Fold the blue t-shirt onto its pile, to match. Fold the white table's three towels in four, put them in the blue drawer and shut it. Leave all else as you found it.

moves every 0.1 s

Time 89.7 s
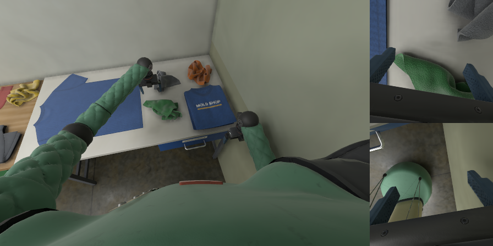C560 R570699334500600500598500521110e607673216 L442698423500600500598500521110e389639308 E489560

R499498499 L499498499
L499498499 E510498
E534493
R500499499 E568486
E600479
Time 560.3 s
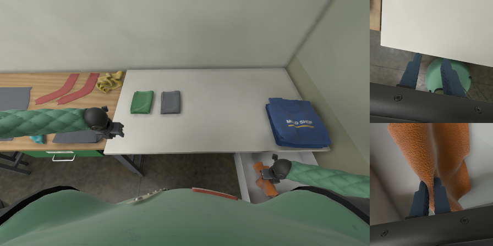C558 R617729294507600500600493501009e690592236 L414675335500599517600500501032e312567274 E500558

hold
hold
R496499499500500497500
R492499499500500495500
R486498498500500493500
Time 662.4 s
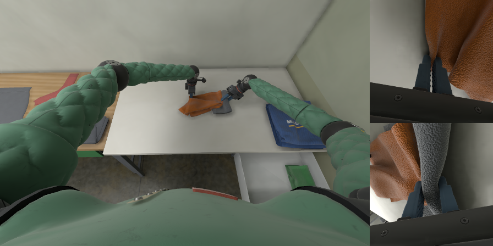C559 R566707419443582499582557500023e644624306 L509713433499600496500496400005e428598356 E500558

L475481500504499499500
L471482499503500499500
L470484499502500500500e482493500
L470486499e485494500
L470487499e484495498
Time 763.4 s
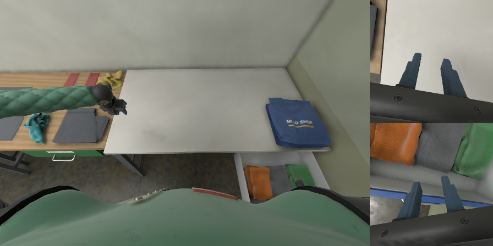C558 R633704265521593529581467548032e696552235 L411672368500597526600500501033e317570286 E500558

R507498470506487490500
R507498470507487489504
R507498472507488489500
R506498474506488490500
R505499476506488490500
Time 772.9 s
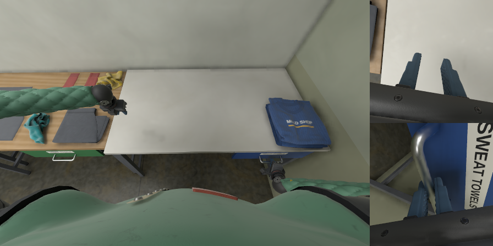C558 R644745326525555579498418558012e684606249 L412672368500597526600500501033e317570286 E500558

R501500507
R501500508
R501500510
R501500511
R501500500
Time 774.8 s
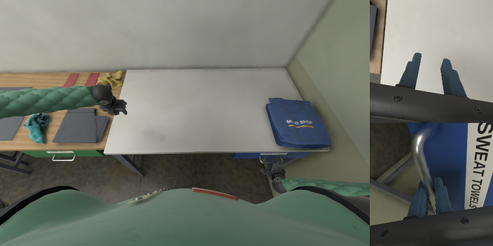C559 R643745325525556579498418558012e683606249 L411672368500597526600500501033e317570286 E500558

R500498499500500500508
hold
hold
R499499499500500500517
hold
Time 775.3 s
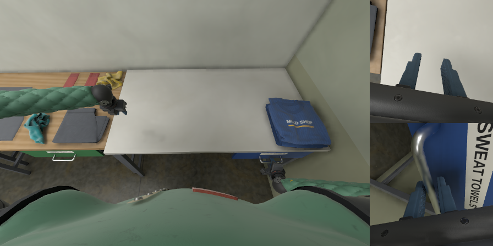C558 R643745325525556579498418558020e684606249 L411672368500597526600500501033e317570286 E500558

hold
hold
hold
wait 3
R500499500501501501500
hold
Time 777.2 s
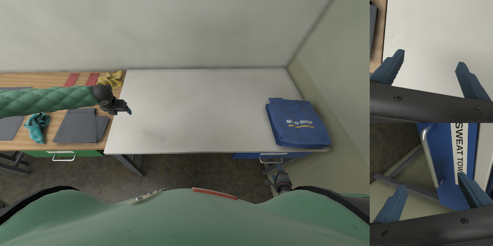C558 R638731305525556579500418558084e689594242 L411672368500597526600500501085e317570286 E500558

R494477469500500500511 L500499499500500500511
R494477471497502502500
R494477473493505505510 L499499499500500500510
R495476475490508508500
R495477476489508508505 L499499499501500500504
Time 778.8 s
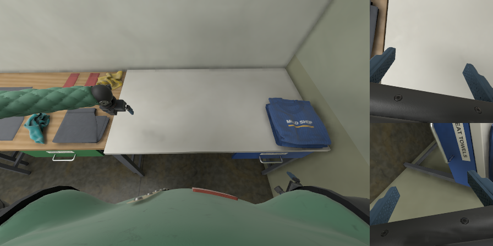C558 R634713285526574562520433571110e694573237 L411672369499596526600500501110e317571286 E500558

hold
hold
hold
hold
hold
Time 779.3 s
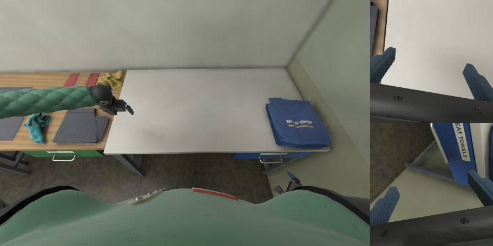C558 R634713285526574562520433571110e694573237 L411672369499596526600500501110e317570286 E500558

hold
hold
hold
hold
hold
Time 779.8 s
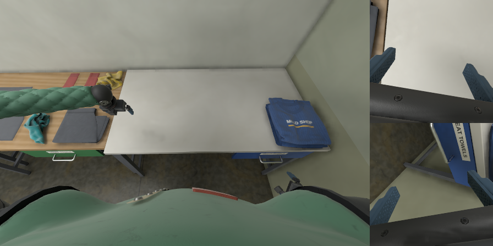C558 R634713285526574562520433571110e694573237 L411672369499596526600500501110e317570286 E500558

done
